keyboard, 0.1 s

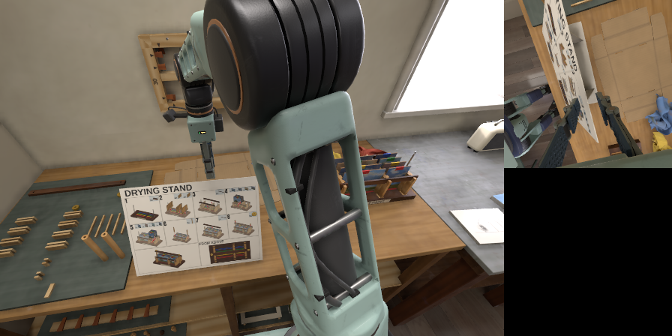R -125 430 485, 0 100 1, -16 -1 99, 38. Base. Camera 746, 0 67 75, 100 0 0

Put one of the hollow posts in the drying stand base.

> a23 s8
